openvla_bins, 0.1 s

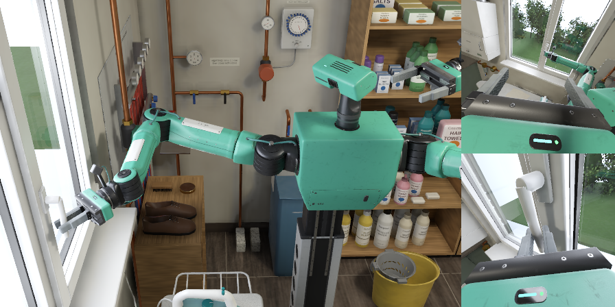R -436 187 1286, -73 47 -50, -68 -35 65, 18. L 457 -169 1271, -93 32 -16, -32 -51 80, 110. Camera 2320, 0 -85 -52

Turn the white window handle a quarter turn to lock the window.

128 129 128 128 128 128 76 127 129 127 128 128 128 255
